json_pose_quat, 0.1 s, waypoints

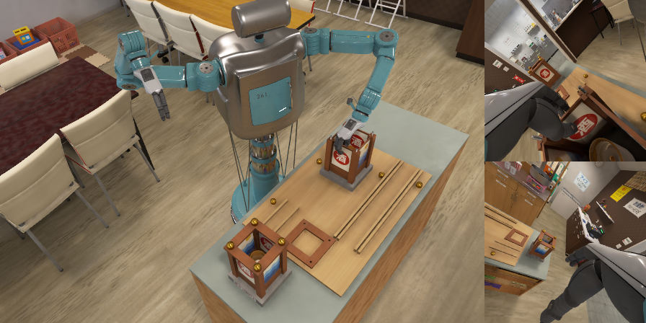R 240 -469 1355, 1 0 -100, 100 0 1, 96, tips 15 -12 123, 21 106 124, 4 106 125. L 440 161 1012, 3 -4 -100, -29 96 -5, 20, tips 15 -29 125, 21 -64 125, 5 -65 125. Base. Camera 1279 -565 2101, -65 22 -73, 42 90 -10
{"right": {"position": [0.240, -0.469, 1.355], "rotation": [0.002, 0.706, 0.709, 0.004], "gripper": 0.096, "thumb": [0.015, -0.012, 0.123], "index": [0.021, 0.106, 0.124], "middle": [0.004, 0.106, 0.125]}, "left": {"position": [0.440, 0.161, 1.012], "rotation": [0.013, -0.145, 0.989, -0.021], "gripper": 0.020, "thumb": [0.015, -0.029, 0.125], "index": [0.021, -0.064, 0.125], "middle": [0.005, -0.065, 0.125]}, "base": [0.000, 0.000, 0.000]}

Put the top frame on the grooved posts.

{"right": {"position": [0.255, -0.456, 1.336], "rotation": [0.000, 0.706, 0.708, 0.002], "gripper": 0.082, "thumb": [0.015, -0.001, 0.124], "index": [0.021, 0.091, 0.125], "middle": [0.004, 0.093, 0.125]}, "left": {"position": [0.439, 0.162, 1.036], "rotation": [0.010, -0.146, 0.989, -0.021], "gripper": 0.021}}
